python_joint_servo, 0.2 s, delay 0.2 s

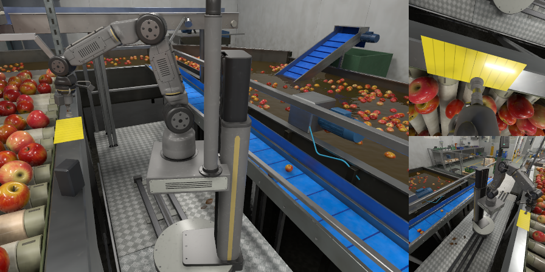R joints -12 7 -14 110 2 58 -52, 482 -8 1014, 10 0 -99, -75 66 -8, 40. Torso joints 418. Base. Camera 32 981 1395, -7 -89 -44, -100 8 0
arm.servo_j([-0.204, 0.115, -0.240, 1.918, 0.037, 1.009, -0.904])
arm.gripper.move(0.040)
torso.move(0.418)
base.move(0.000, 0.000, 0.000)

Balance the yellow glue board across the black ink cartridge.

arm.servo_j([-0.167, 0.276, -0.228, 1.869, 0.074, 1.001, -1.037])
arm.gripper.move(0.000)
